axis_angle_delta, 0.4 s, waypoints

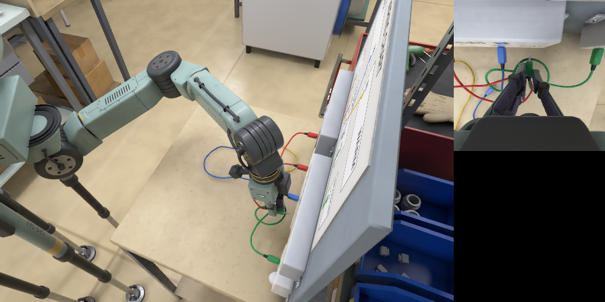R 730 -282 73, 16 -13 -98, -61 -79 0, 11. Base. Camera 569 -545 716, 12 58 -81, 96 -26 -4

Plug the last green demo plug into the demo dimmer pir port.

position: 1.3 -1.2 0.0; rotation: 0.06 -0.68 0.73 0.6; gripper: 0.0
base: 0.0 0.0 0.0
